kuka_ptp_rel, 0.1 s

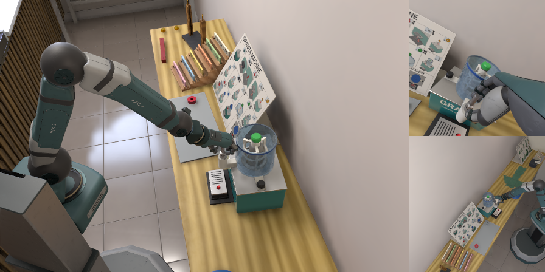R joints 57 19 126 -5 21, 360 -415 1022, 23 4 -97, 28 -96 2, 28, tips 15 26 124, 24 68 125, 7 68 125. Torso joints 692. Base. Camera -386 -654 1954, 63 25 -74, 31 -95 -6

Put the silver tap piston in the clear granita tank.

PTP_REL {A1 -0.16, A2 -1.64, A3 0.55, A4 -1.07, A5 -4.89}
